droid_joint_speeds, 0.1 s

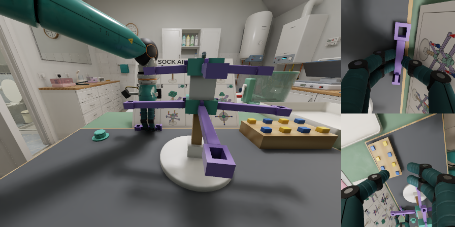R joints 98 87 -57 93 107 -113 -130, 434 -383 312, 0 -1 -100, -96 29 0, 27, tips 0 -23 145, 12 22 147, -12 22 146. L joints 101 33 -93 64 -78 74 49, 569 72 29, 0 0 -100, 100 -2 0, 6, tips 0 13 145, 12 -10 146, -12 -11 146. Torso joints 470. Base. Head 0 20. Camera 201 0 211, 94 0 -34, 0 -100 0

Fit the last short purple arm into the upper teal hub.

[0.00, 0.01, 0.00, 0.01, 0.01, 0.00, 0.00, 0.79, 0.000, 0.000, 0.000, 0.000, 0.000, 0.000, 0.000, 0.000, 0.000, 0.18, 0.09, 0.09, 0.16, 0.07, 0.19, -0.28, 1.00, 0.000, 0.000, 0.000, 0.000, 0.000, 0.000, 0.000, 0.000, 0.000, 0.001, 0.000, 0.000, 0.00, 0.00, 0.00]
